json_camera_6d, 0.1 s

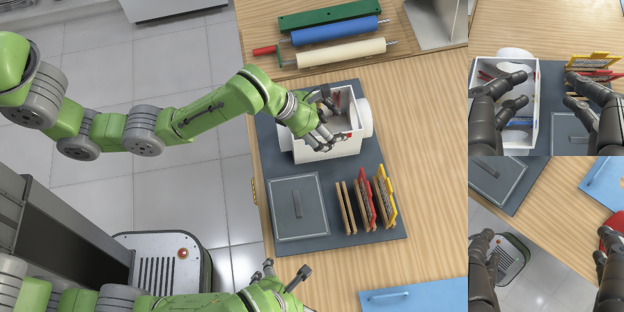R 109 275 872, 35 17 92, 68 63 -37, 126, tips 18 -74 147, 18 74 147, -18 74 147, -18 -74 147. L 218 -63 984, 75 24 62, 11 88 -47, 47, tips 18 32 146, 18 -31 147, -18 -31 146, -18 31 147. Base. Camera 1064, -16 -46 -88
{"right": {"position": [0.109, 0.275, 0.872], "rotation": [0.647, -0.755, -0.104, 0.679, 0.633, -0.371], "gripper": 0.126, "thumb": [0.018, -0.074, 0.147], "index": [0.018, 0.074, 0.147], "middle": [-0.018, 0.074, 0.147], "ring": [-0.018, -0.074, 0.147]}, "left": {"position": [0.218, -0.063, 0.984], "rotation": [0.657, -0.419, -0.627, 0.108, 0.875, -0.472], "gripper": 0.047, "thumb": [0.018, 0.032, 0.146], "index": [0.018, -0.031, 0.147], "middle": [-0.018, -0.031, 0.146], "ring": [-0.018, 0.031, 0.147]}, "base": [0.000, 0.000, 0.000]}

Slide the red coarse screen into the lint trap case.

{"right": {"position": [0.109, 0.275, 0.872], "rotation": [0.647, -0.755, -0.105, 0.680, 0.634, -0.370], "gripper": 0.126, "thumb": [0.018, -0.074, 0.147], "index": [0.018, 0.074, 0.147], "middle": [-0.018, 0.074, 0.147], "ring": [-0.018, -0.074, 0.147]}, "left": {"position": [0.247, -0.022, 0.957], "rotation": [0.651, -0.422, -0.632, 0.106, 0.874, -0.474], "gripper": 0.048, "thumb": [0.018, 0.032, 0.146], "index": [0.018, -0.032, 0.147], "middle": [-0.018, -0.031, 0.147], "ring": [-0.018, 0.032, 0.147]}, "base": [0.000, 0.000, 0.000]}
